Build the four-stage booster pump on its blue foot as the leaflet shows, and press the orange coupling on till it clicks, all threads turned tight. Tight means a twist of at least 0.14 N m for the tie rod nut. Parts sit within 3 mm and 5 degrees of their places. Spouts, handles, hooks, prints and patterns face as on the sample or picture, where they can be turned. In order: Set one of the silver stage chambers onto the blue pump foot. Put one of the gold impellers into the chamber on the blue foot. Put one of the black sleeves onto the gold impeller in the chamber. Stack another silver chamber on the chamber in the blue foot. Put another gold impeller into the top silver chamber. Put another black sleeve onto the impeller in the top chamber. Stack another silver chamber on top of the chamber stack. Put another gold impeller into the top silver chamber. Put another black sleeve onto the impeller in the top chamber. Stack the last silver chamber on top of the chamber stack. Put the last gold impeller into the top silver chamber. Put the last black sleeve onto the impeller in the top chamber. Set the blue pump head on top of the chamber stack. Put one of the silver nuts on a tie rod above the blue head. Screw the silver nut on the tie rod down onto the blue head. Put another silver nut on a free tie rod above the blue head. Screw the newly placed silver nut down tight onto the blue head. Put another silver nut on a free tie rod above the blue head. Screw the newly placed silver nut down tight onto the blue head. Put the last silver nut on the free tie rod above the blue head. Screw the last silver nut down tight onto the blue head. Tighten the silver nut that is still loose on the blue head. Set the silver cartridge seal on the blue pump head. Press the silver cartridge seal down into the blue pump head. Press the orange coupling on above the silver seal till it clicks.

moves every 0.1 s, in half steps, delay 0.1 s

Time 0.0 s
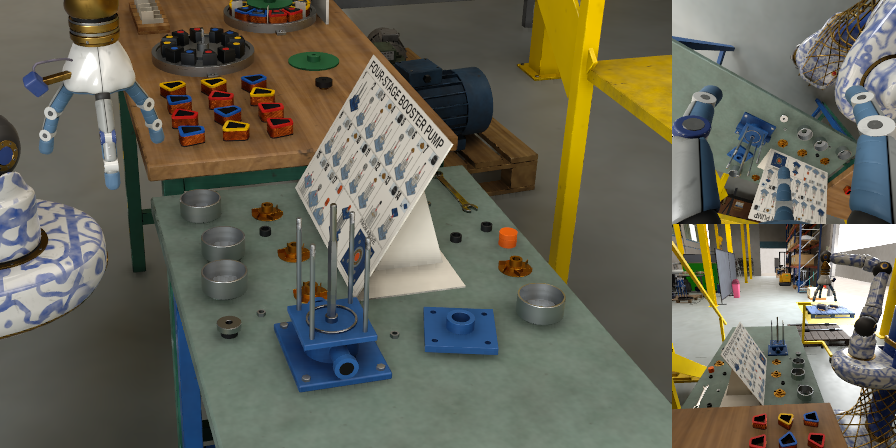C529 R428651573500600500474500596142t500418647i571541647m429541647e351606590

hold
R500494500
R500480500e500482500
R500464500e500464500
R500454500e502456501
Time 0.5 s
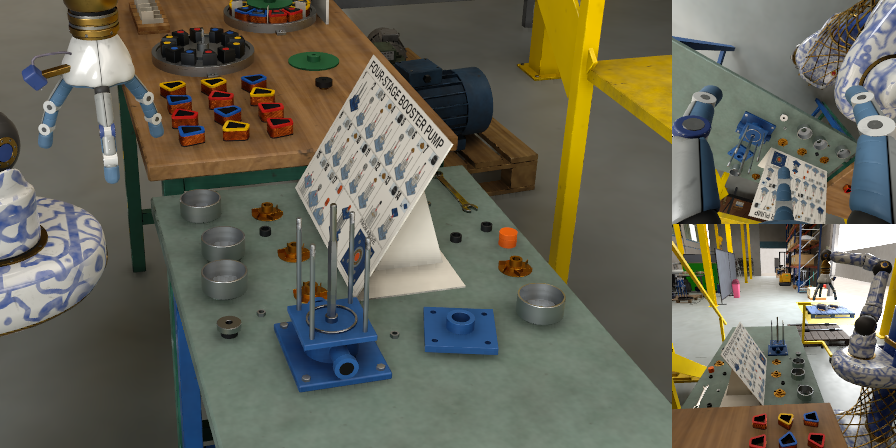C529 R428648573500600500474500596142t500418647i571541647m429541647e351605590

R500450500e502458501
R502454501e502458501
R500464500e500458500
R500478500e496466499
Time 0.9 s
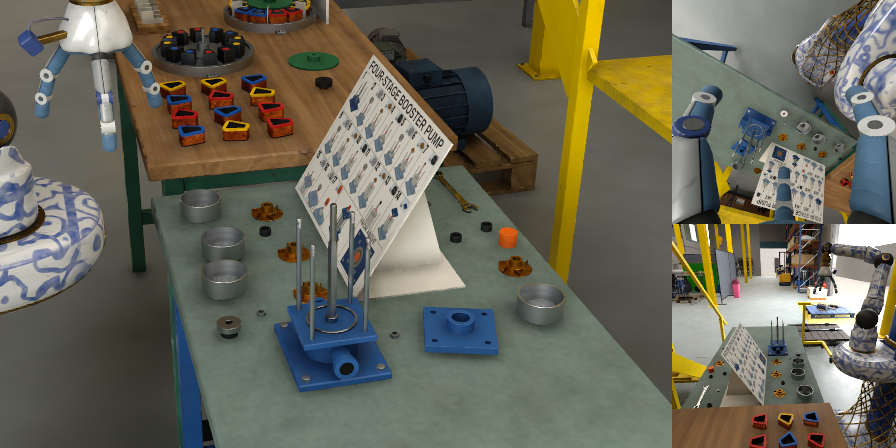C529 R428638573500600500474500596142t500418647i571541647m429541647e351595590

hold
hold
hold
hold
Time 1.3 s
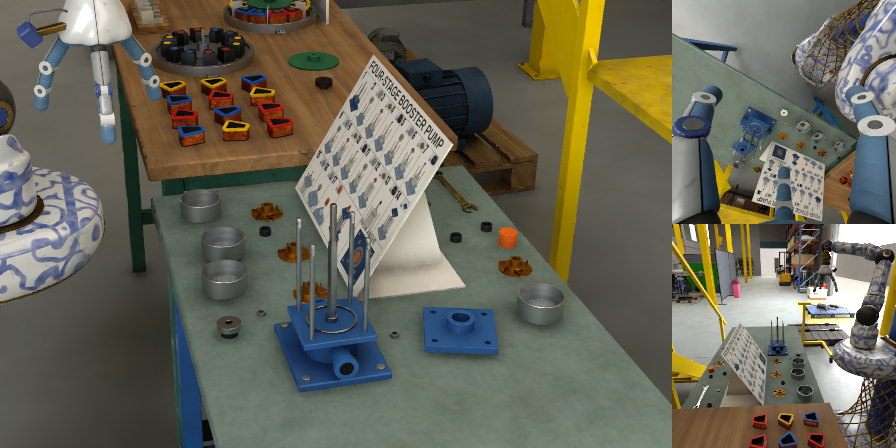C529 R428636573500600500474500596142t500418647i571541647m429541647e351591590

hold
Rt500505500i496498500m504498500
R500498500t500510500i491495500m509495500
Rt500511500i490494500m510494500
Rt500510500i491495500m509495500
Rt500507500i491495500m509495500
Rt500506500i491495500m509495500
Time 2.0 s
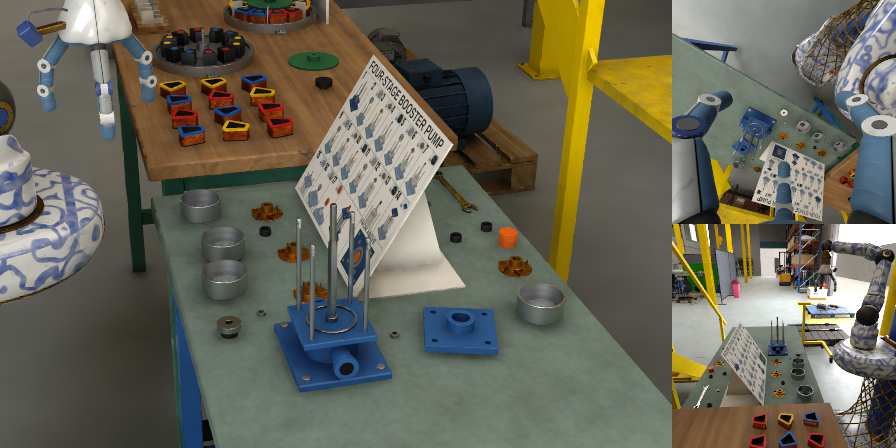C529 R428636573500600500474500596123t500430647i560535647m440535647e351591590

Rt500505500i491495500m509495500
Rt500506500i491495500m509495500
Rt500507500i491495500m509495500
Rt500508500i491494500m509494500
